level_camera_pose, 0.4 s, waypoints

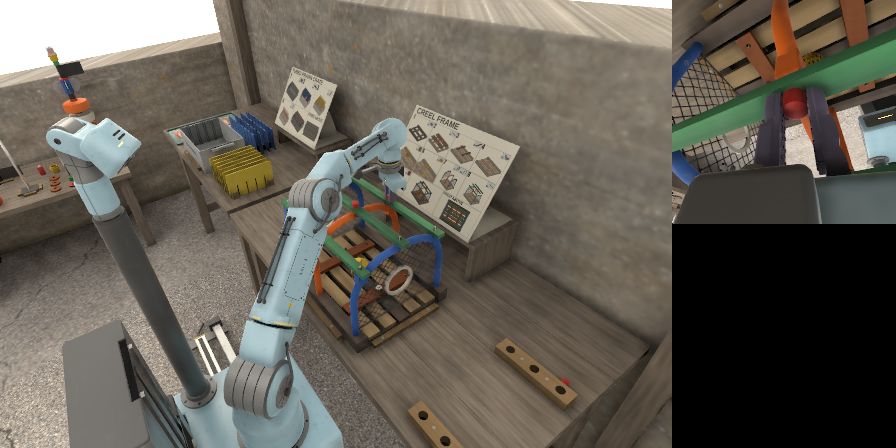R 108 666 1027, -1 100 0, 32 0 -95, 16. Base. Camera 950, -5 60 80, 100 8 0
R527667507499600500532500405016 B500500500

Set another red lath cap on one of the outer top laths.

R527667507498600500532500405032
